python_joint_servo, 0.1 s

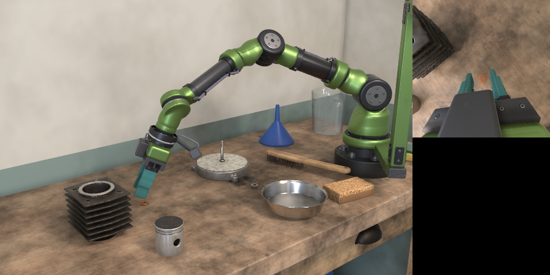R joints -7 63 44 65 -75 56 28, 565 299 41, 39 13 -91, 30 -95 0, 40. Camera 250 1325 509, 14 -94 -31, -99 -14 -2
arm.servo_j([-0.127, 1.094, 0.773, 1.142, -1.304, 0.975, 0.487])
arm.gripper.move(0.040)

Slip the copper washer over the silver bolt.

arm.servo_j([-0.126, 1.095, 0.773, 1.145, -1.306, 0.971, 0.490])
